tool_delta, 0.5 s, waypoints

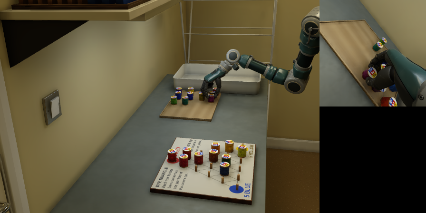R 238 663 1816, -5 100 -1, -99 -5 -12, 27, tips 15 25 125, 24 66 126, 6 68 126, -10 40 66, -22 40 59. Base. Camera 708, -1 37 93, 100 4 0

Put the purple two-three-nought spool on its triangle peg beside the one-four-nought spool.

R502504462500500500483t501515496i499492498m500492498r500500495l501501497 B500500500
